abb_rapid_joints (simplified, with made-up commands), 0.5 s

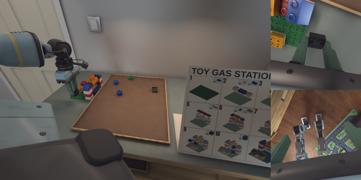R joints 139 39 -79 129 -64 98 -86, 339 -135 178, 0 0 -100, 0 -100 0, 110. L joints 86 122 -66 105 -74 81 -57, 235 653 77, -1 -1 -100, -67 -74 1, 30. Torso joints 364. Base. Head 53 34. Camera 182 70 423, 50 66 -57, 80 -60 0
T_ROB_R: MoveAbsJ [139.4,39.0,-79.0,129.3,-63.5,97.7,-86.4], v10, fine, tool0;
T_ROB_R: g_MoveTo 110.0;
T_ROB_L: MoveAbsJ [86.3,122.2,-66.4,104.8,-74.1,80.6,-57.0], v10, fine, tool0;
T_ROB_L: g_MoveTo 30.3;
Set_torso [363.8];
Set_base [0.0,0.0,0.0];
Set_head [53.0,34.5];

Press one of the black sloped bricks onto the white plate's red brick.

T_ROB_R: MoveAbsJ [139.4,39.1,-79.1,129.4,-63.6,97.6,-86.4], v10, fine, tool0;
T_ROB_L: MoveAbsJ [80.4,100.9,-51.1,67.7,-83.6,92.5,-76.9], v300, fine, tool0;
T_ROB_L: g_MoveTo 0.3;
Set_base [0.0,-0.1,0.0];
